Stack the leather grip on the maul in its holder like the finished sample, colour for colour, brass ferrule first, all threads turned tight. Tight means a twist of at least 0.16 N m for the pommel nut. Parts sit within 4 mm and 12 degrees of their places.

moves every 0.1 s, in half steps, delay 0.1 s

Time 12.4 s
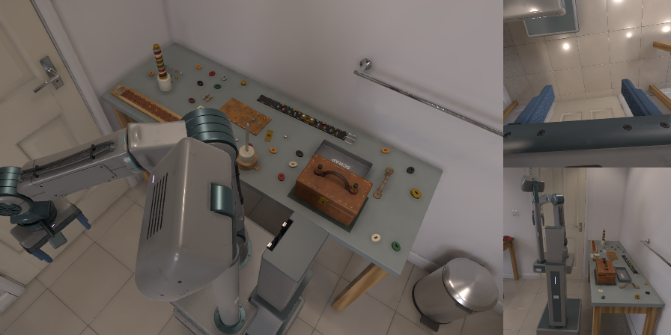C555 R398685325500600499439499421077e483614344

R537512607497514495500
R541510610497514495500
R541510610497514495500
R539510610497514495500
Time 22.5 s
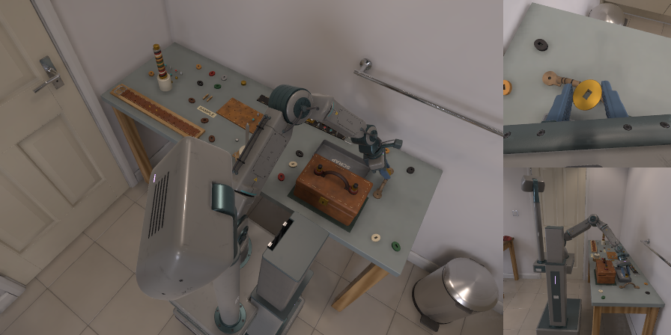C555 R634752422561579488481500402038e530657411

R397454522499490502500
R396454524500492500500
R396458524500492500500e405456493
R396462526500490500500
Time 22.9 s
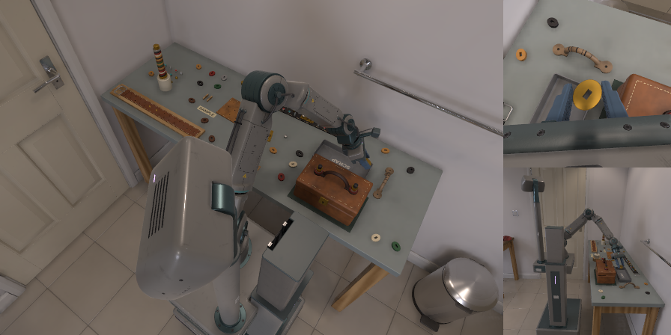C555 R613743427561579493488501401038e512645410

R394464525500490500500
R394466525500490500500
R392470525499490502500
R392472525498490501500
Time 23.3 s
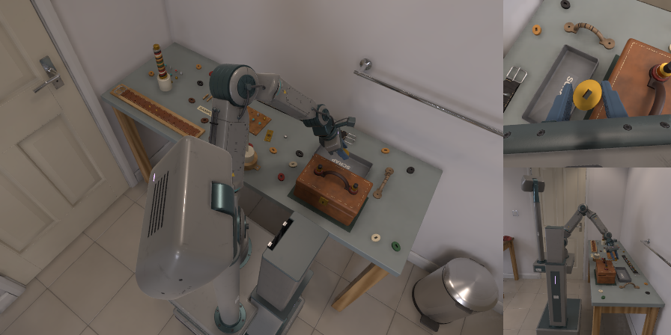C555 R591736432562579497495501400038e493636406

R392472525500490500500
R391470527500490500500
R394470525500490500500e421484456
R394472525500490500500
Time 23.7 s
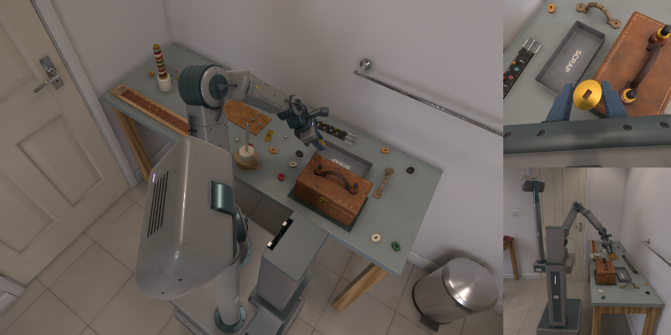C555 R568730437561579502503500400038e476631398

R391472527500490500500
R391472527500490500500
R394472525500490500500
R392472525500490500500
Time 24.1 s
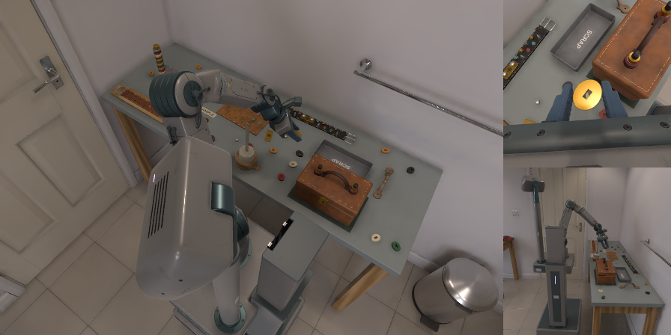C555 R546724442561579506510500400038e462628387

R392472525500490500500
R394472525500490500500e465494453
R400474525498490499500e469498461
R409476523500490500500e476498467
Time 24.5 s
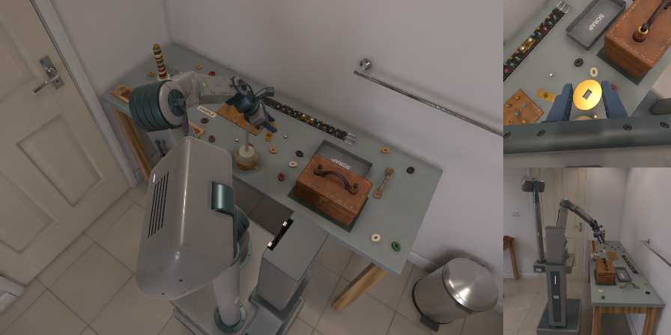C555 R524718448561579511517500401038e454626376

R429482518500492500500
R454488510
R478494506500498500500
hold
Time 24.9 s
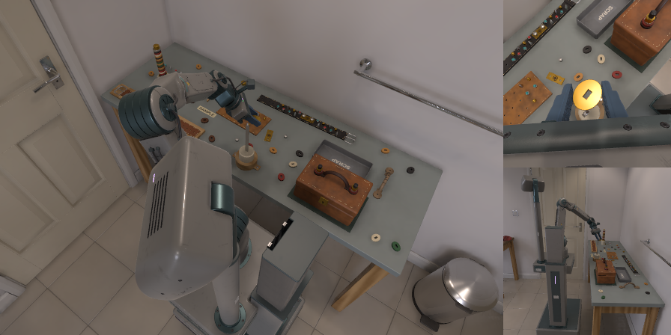C555 R511715451560579513521500402038e450625370

hold
hold
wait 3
R502500499
hold
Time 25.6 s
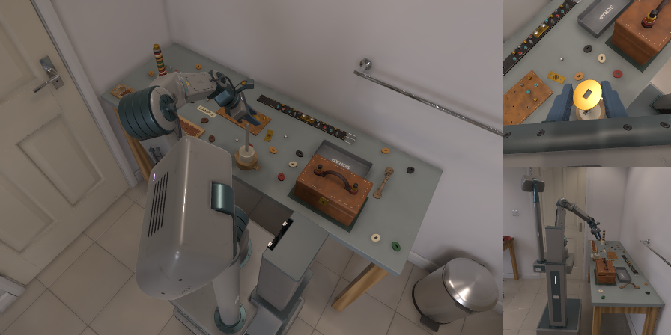C555 R510715451560579514522500402038e450625370

hold
hold
R501498504
R502498509
hold
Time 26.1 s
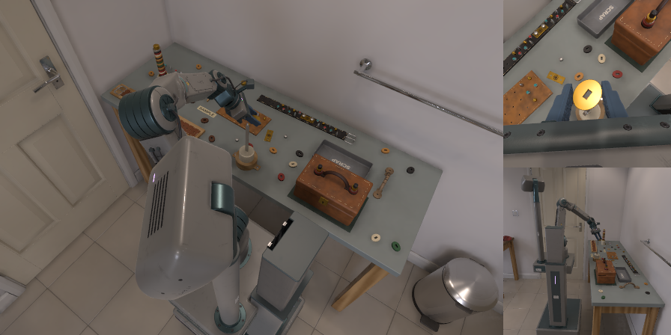C555 R511715451560579514522500402038e450625370

hold
hold
R490502497500504500500
R480504497500510500500
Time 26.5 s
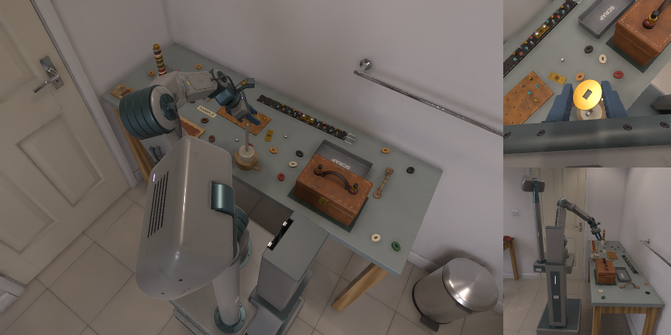C555 R511715452560579514522500402038e450626371

R474504495500512500500
R476504496500510500500
R485504496500508500500
R488502497500506500500
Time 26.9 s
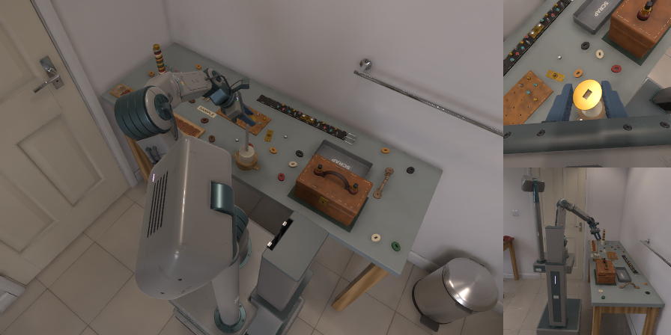C555 R507716451561579509515500401038e447627372

R492502498
R496502499500502500500
R498504499
R500508500
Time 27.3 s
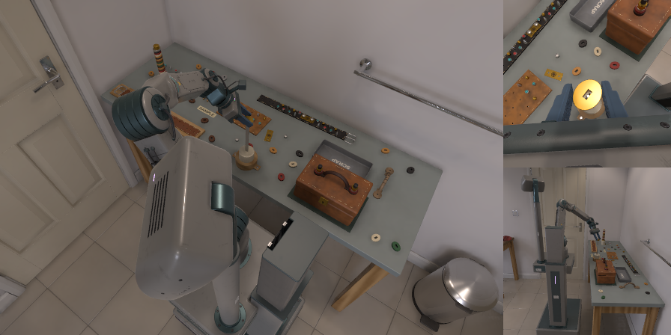C555 R505717451561579508512500401038e445628372

R500510500
R500510500
R500506500
hold
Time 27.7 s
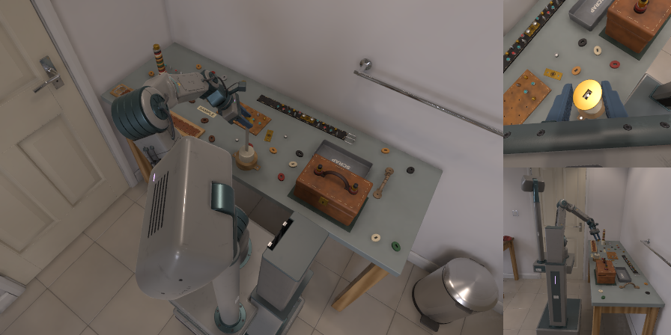C555 R505718451561579507512500401038e444629373

R500500500
hold
R500502500
R500510500
R500522500
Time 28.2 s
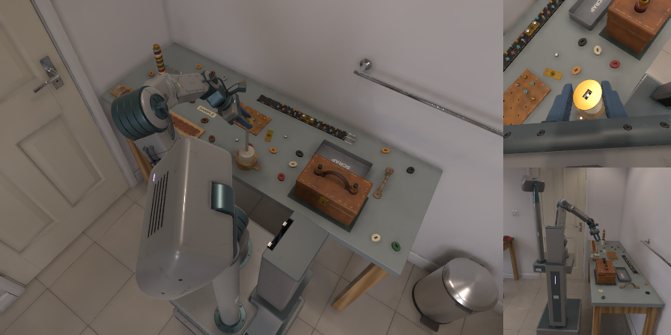C555 R505719451561579507512500401038e444629373

R498540499
R500556500e473528530
R500574500
R500586500
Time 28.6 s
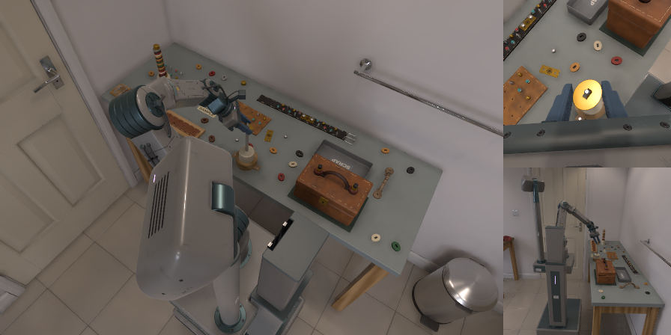C555 R505729451561579507512500401038e441632377

R500592500
R500590500
R500586500
R500576500
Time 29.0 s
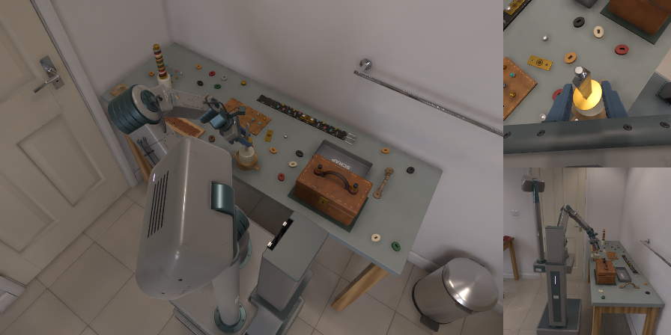C555 R505748451561579507511500401038e435642388

R500556500
R500534500
R500514500
R500504500500500500516
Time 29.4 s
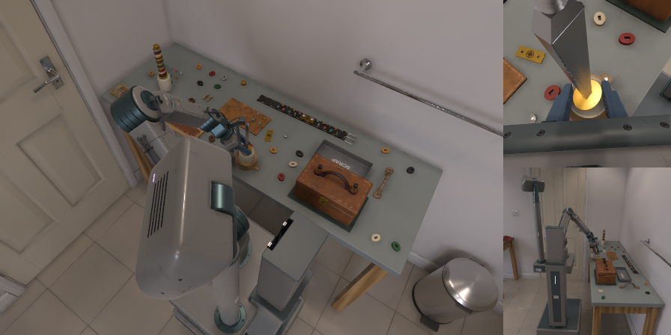C555 R505758451561579507511500401038e432649395

R500500500
hold
hold
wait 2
R484478498e492490477
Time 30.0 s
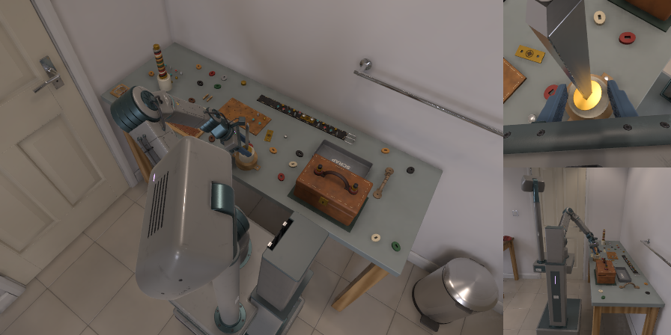C555 R505758451561579507511500401054e432650395

R468454495500500500490
R462430494
R475416493
R503404497
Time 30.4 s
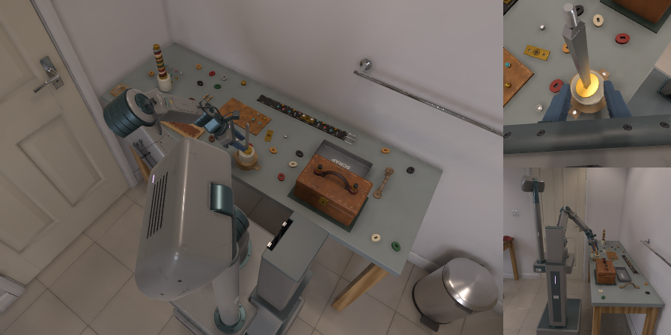C555 R499748450561579507512500401044e431645388

R528396497500498500500
R549398497e552444454
R561406496500498500500e554452463
R580436495500498500500e552464483
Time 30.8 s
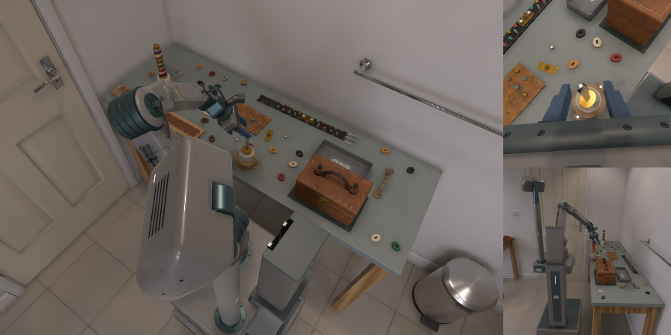C555 R505727449561579508513500401044e440633377

R599468494498496499500
R612502493498496499500
R612522493500496500500
R609532494501494498500
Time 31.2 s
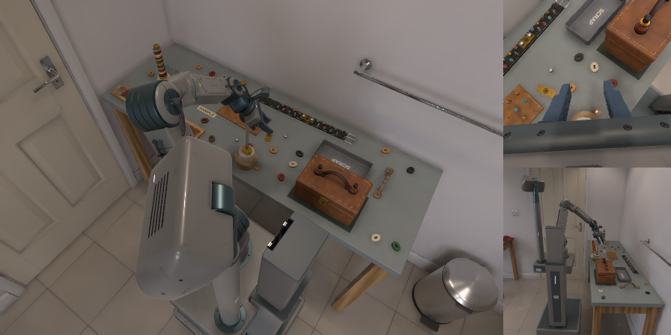C555 R526722448560579509516500401044e451627377

R609534494501494498500
R610534492500494500500
R612534493500496500500
R611534495500496500500
